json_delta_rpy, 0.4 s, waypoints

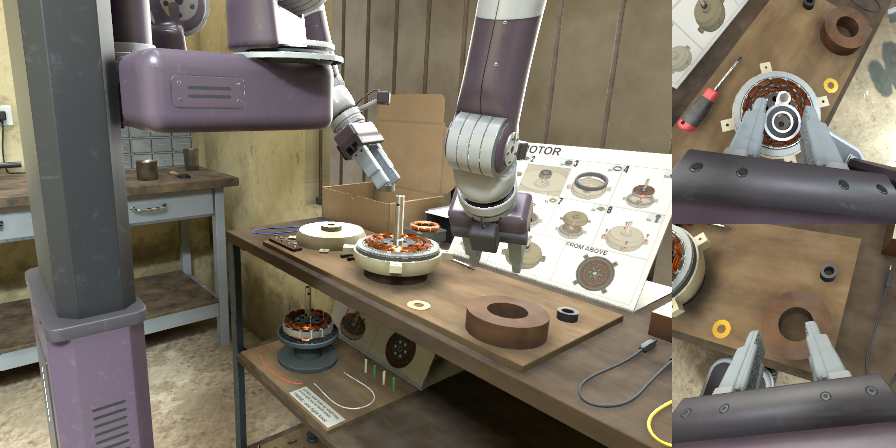R 341 -295 140, 59 27 -76, 42 -91 1, 47. L 411 22 204, 25 -59 -76, -92 -38 0, 39. Base. Camera -242 -705 352, 57 78 -24, 81 -59 1

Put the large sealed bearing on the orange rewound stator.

{"right": {"position": {"x": 0.1, "y": -0.2, "z": -0.1}}, "left": {"position": {"x": 13.7, "y": -29.7, "z": -5.9}, "rotation": {"roll": -0.2, "pitch": 0.5, "yaw": 0.0}, "grip": 0.31}, "base": {"forward": 0.1, "left": 0.1, "turn_left": 0.0}}
